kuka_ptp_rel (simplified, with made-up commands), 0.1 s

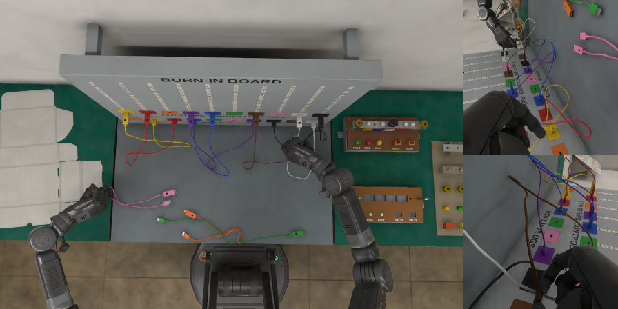R joints 27 30 -28 86 67 -40 -100, 588 -167 111, 82 1 -58, -1 100 0, 4, tips 18 33 106, 20 59 109, 6 46 63, -10 43 55, -22 42 50. L joints -15 51 27 90 108 -67 -135, 412 482 162, 81 0 -59, 0 100 -1, 17, tips 15 -24 124, 15 -69 125, 6 -43 74, -10 -40 66, -21 -39 60. Torso joints 383. Base. Camera 383 61 1275, 13 -1 -99, 1 -100 1

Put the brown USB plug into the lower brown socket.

R: PTP_REL {A1 1.26, A2 -1.23, A3 -0.33, A4 -3.47, A5 1.73, A6 0.50, A7 -2.92}
R: GRIP(0.6)
R: SET_thumb({thumb_x 0.4, thumb_y 1.6, thumb_z -1.5})
R: SET_index({index_x 0.6, index_y -1.6, index_z -1.5})
L: GRIP(16.5)
